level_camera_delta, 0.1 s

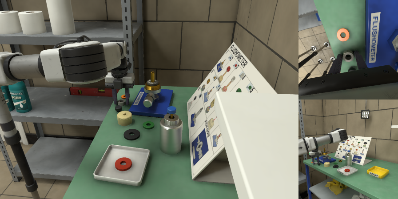R -121 462 849, 0 100 1, 99 0 -11, 39. Base. Camera 477, -1 47 88, 100 1 0

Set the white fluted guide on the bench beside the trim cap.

R500500500500500500509 B500500500
